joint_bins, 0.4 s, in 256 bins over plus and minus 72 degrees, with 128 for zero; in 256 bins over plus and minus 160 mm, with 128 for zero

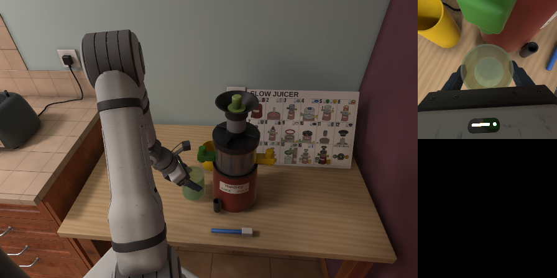R joints -43 32 131 -78 35 150, 452 192 90, 47 -32 -82, -56 -83 0, 83. Torso joints 509. Base. Camera -56 -226 816, 64 43 -64, 53 -85 -4

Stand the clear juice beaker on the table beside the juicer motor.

132 130 127 123 127 129 182 128 128 128 128
